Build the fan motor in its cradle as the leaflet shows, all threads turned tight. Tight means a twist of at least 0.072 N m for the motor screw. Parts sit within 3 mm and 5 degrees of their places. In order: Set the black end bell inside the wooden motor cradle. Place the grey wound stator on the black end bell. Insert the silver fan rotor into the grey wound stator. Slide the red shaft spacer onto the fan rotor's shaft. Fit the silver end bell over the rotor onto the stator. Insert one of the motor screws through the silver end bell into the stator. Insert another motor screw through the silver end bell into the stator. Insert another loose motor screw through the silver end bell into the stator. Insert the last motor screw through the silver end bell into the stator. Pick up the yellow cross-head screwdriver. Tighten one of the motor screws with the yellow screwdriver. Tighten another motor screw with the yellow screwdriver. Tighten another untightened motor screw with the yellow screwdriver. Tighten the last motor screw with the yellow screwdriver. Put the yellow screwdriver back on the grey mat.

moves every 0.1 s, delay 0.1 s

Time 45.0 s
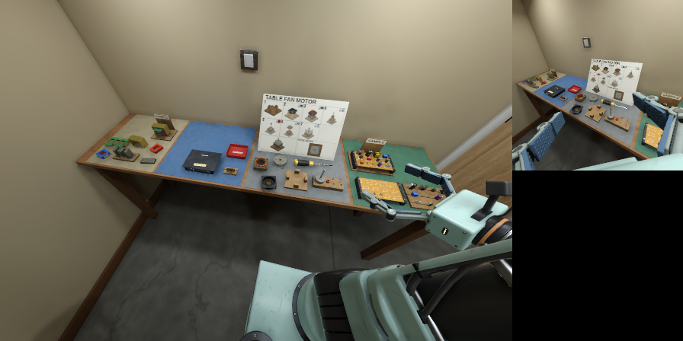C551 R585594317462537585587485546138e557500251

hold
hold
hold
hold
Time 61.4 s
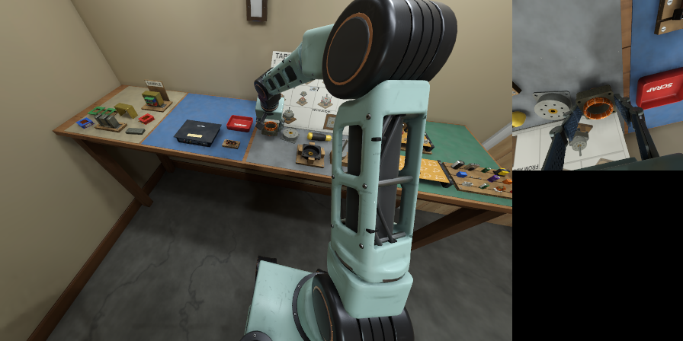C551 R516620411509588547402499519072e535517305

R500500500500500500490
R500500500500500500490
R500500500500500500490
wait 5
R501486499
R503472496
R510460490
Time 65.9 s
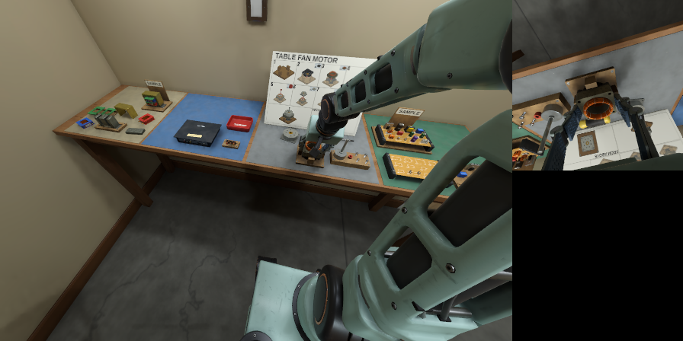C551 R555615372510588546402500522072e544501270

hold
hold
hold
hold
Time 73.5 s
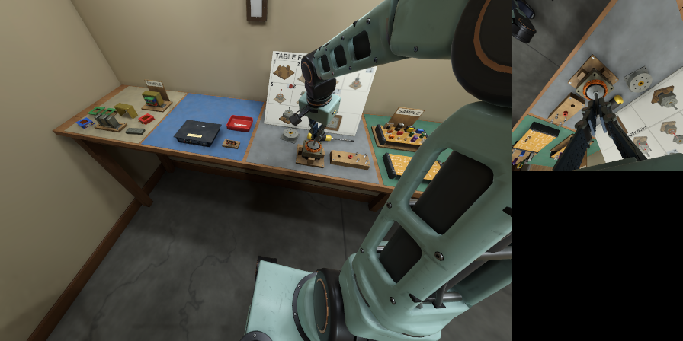C551 R555603374528592529428500569007e542502275

R500506499
hold
R500501500
hold
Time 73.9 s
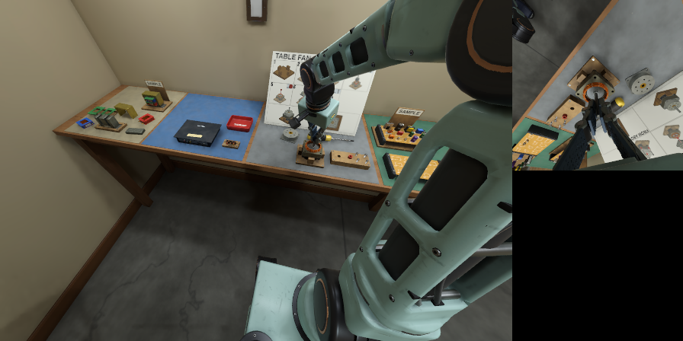C551 R555605374528592529428500569007e542502276

hold
R500501500500500500522
hold
hold
hold
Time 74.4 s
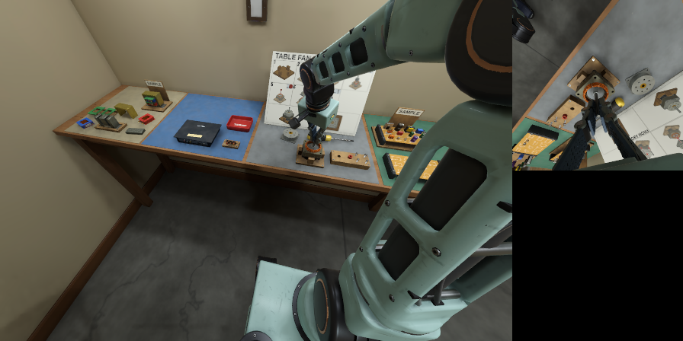C551 R555605374528592529428500569019e542502276

hold
hold
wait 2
R500489500
R500478500
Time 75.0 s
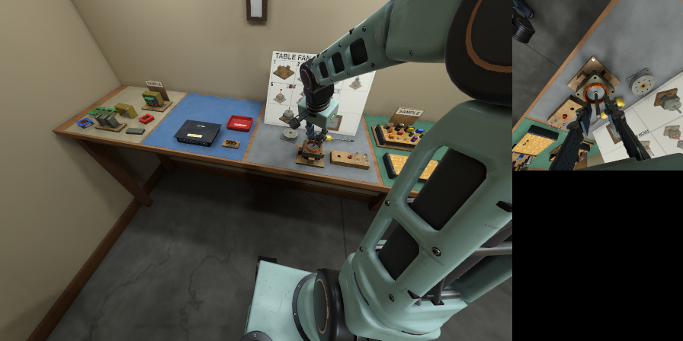C551 R555605374528592529428500569029e542502275

R500473500
R501476500500501500500
R507481499500505503500
R514488497500511506500
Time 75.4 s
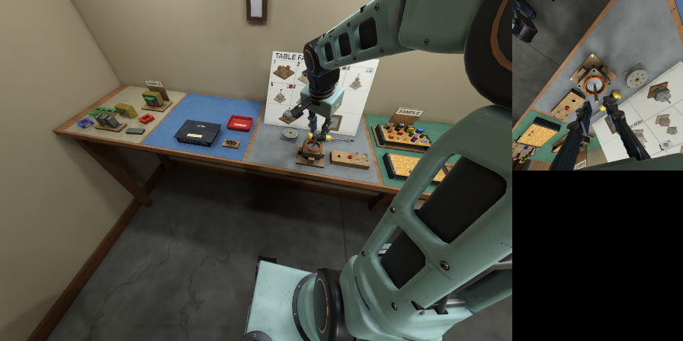C551 R555594374528592529429499570029e542501271

R521496496499514508500
R523502496499515509500
R524506496499516509500
R524507496499516508500
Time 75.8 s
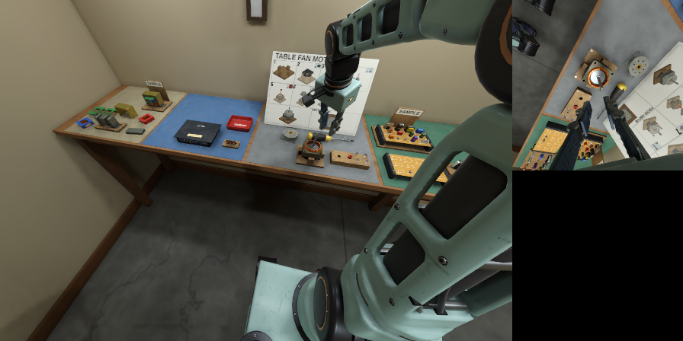C551 R564593372522595522446493584029e545501273

R523508496498515507500
R523509496498515507500
R523510496498516507500
R523510495498516507500
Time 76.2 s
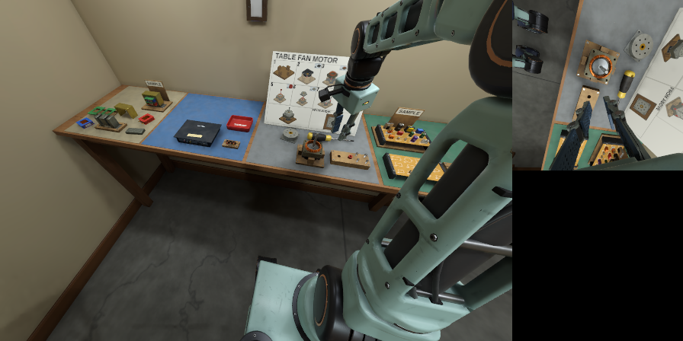C551 R574596371515598515468490594030e548503278

R521511496497516507500
R521512496497516506500
R520514496497516505500
R520515496496516505500e516508514
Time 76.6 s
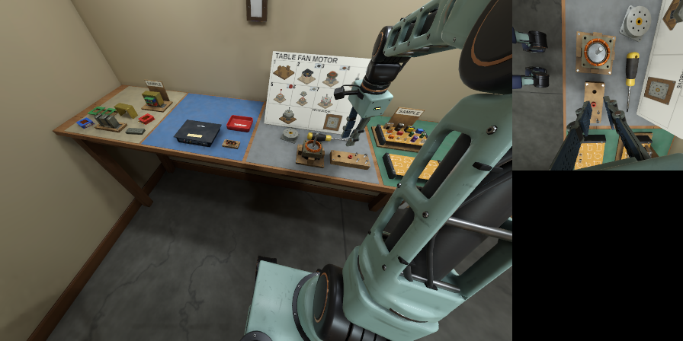C551 R584601369508599508493492599029e553506284

R518517497496516505500
R515519497496516505500
R508516498497512504500
R504514499498507502500
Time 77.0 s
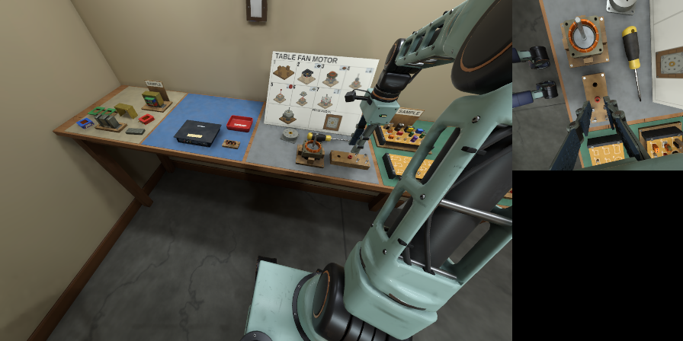C551 R591609368501600501517499599029e559510291

R502510500499503501500
R500507500500501500500
R500504500
R500502500
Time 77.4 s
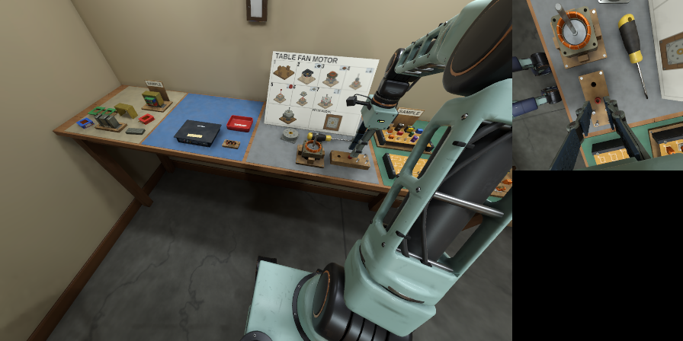C551 R591613368500600500521500598029e560511292

R500502500
hold
R500501500
hold
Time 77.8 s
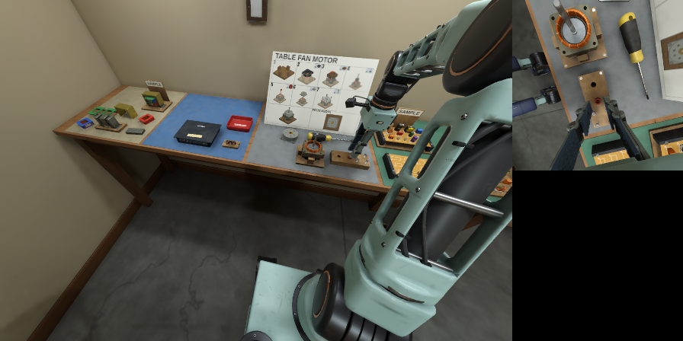C551 R592614368500600500521500598029e560511292

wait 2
R500507500500501500500
R500513500501501500500
R500512500
R501506500
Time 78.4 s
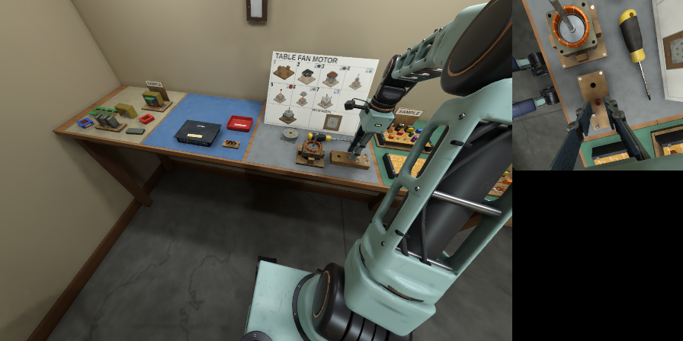C551 R592617368500600501522499598029e560512293

hold
R500501500
R500500500500500500470
hold
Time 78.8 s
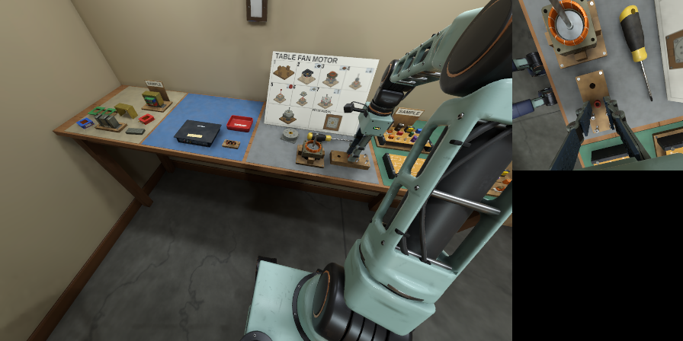C551 R592618368500600501522499598029e561512294

hold
hold
hold
hold
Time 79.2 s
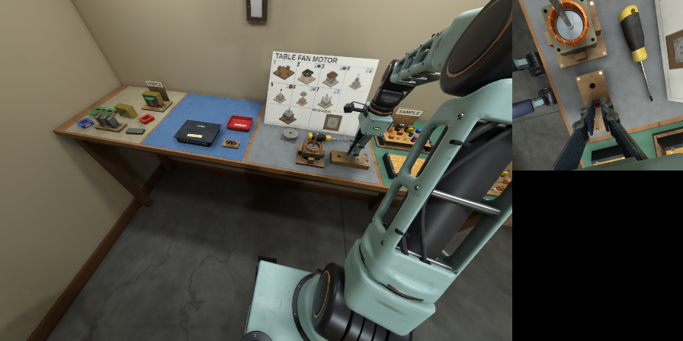C551 R592618368500600501522499598014e561512294

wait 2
R496489501500496500500
R491478502500492500500
R484473503500488500500
R478474504500484500500
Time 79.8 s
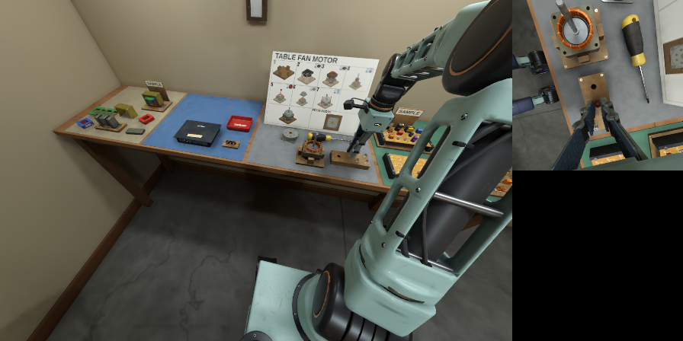C551 R589612368500600501514499599014e559510291

R474475505500482500500
R472475506500482500500
R471476506499482500500
R470477506499482500500
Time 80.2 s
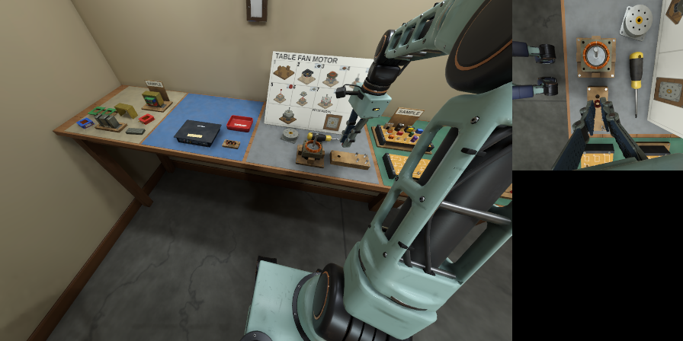C551 R578601370500600501487499599014e555508288

R469479506500483500500
R469481506500483501500
R468483506500483501500
R468486506500483500500
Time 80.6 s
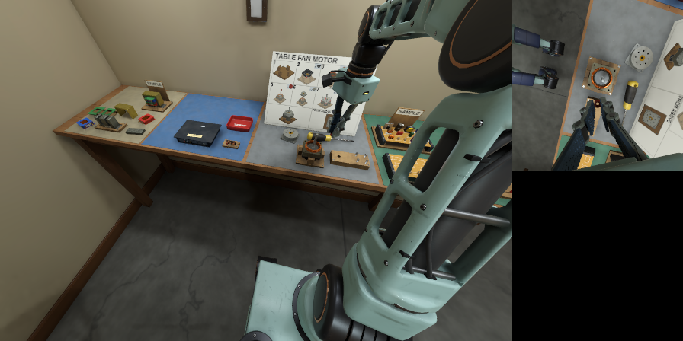C551 R565592373500600501462499592014e551507287

R475494505500487500500
R486504503500492500500
R495508502500496501500
R498507500
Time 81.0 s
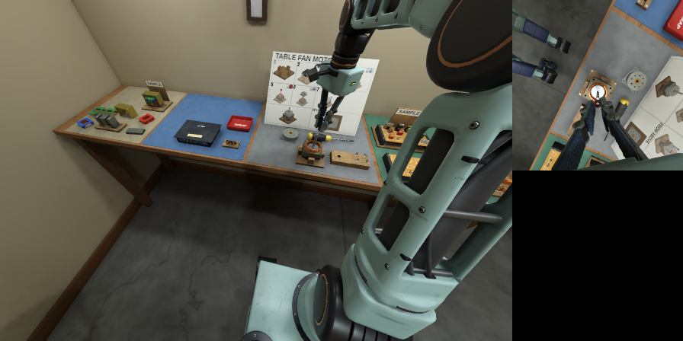C551 R555591375500600501447500585014e550507288

R500505500
R501504500
R501502500
R500501500
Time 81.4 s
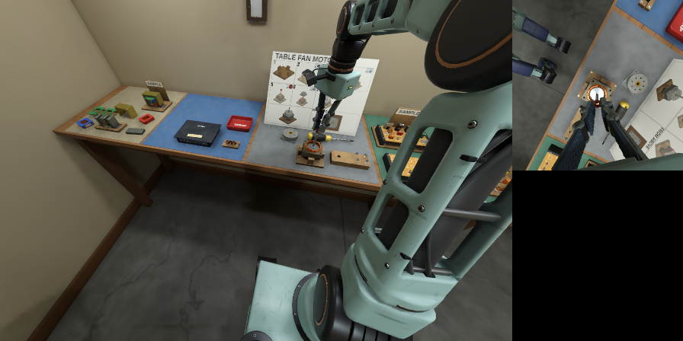C551 R555593375500600501446499584014e550507288

hold
hold
hold
R499496499503500495500
R499492499506500490500
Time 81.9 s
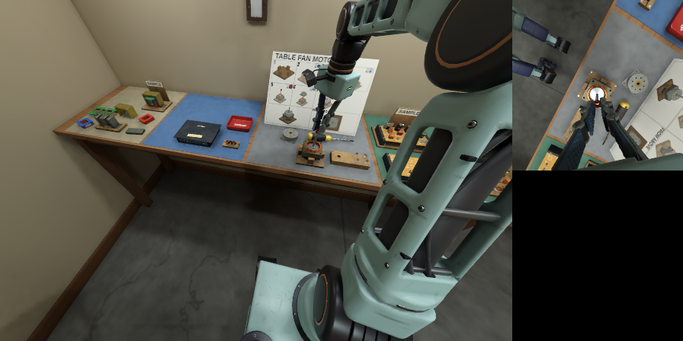C551 R555593375500600501446499584014e549506287

R497491498507500487500
R498494498507500487500
R499498499508500487500
R499502499508500487500
